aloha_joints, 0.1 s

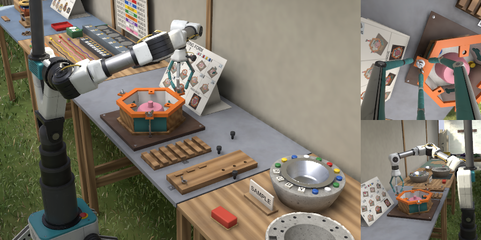R joints 122 32 -120 79 -64 82 48, 608 -142 147, -1 0 -100, -98 18 1, 50, tips 0 -31 199, 27 16 200, -27 16 199. Torso joints 303. Base. Camera -581 -1978 1138, 48 74 -47, 84 -55 -1
[2.126, 0.566, -2.099, 1.375, -1.124, 1.425, 0.845, 0.29, 0.000, -0.031, 0.199, 0.027, 0.016, 0.200, -0.027, 0.016, 0.199, 0.303, 0.000, 0.000, 0.000]

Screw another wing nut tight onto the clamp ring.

[2.134, 0.571, -2.098, 1.395, -1.125, 1.425, 0.859, 0.29, 0.000, -0.032, 0.199, 0.027, 0.016, 0.200, -0.028, 0.016, 0.199, 0.303, 0.000, 0.000, 0.000]
